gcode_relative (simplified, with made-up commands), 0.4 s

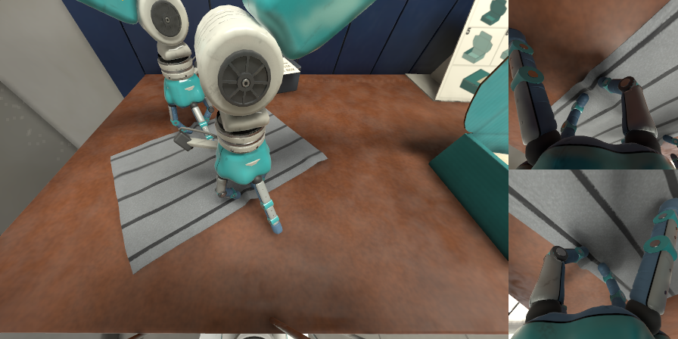R 319 17 13, 1 0 -100, 56 -83 0, 24, tips 0 -18 123, 95 0 110, 0 19 123, -93 0 111. L 505 147 13, 0 0 -100, 57 -82 0, 24, tips 0 18 123, 96 0 109, 0 -19 123, -96 0 109. Base. Head 0 52. Camera 151 0 286, 62 0 -79, 0 -100 0

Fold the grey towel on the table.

T1 G91 G1 X0.0 Y0.0 Z0.0 A0.0 B0.0 C0.0 S13.6
T1 M100 (thumb) 0.0 3.8 0.8
T1 M100 (middle) 0.0 -4.3 0.7
T2 G91 G1 X0.0 Y0.0 Z0.0 A0.0 B0.0 C0.0 S12.4
T2 M100 (thumb) 0.0 -5.0 0.7
T2 M100 (middle) 0.0 4.4 0.6
